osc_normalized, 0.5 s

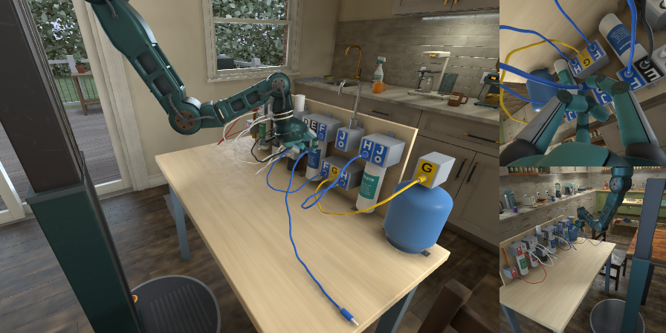R 555 -207 251, 70 -2 -72, 67 37 64, 22, tips 0 29 107, 12 7 152, -13 7 152. Base. Camera 7 -735 579, 47 75 -46, 85 -53 0

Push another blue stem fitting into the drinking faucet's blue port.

[0.458, -0.086, 0.142, -0.111, 0.002, -0.369, 0.90, 0.000, 0.000, 0.000, 0.000, 0.000, 0.000, 0.000, 0.000, 0.000, 0.000, 0.000, 0.000]
